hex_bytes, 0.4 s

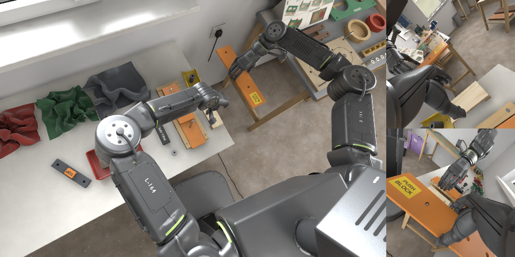R 308 710 444, 5 100 -8, -85 0 -52, 64, tips 12 0 105, 17 77 106, 3 77 105, -11 76 103, -23 74 92. L 207 741 299, 0 100 -1, -89 -1 -45, 68, tips 13 1 105, 17 -80 106, 4 -80 106, -11 -81 102, -23 -81 89. Base. Camera 866, 14 95 27, 99 -15 0

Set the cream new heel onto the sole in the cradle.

8008047FF80080080063B8008008008008008008008008008008008008008008008087E89D280F7FE80525C800800800800800800800800800800800800800800800800800800
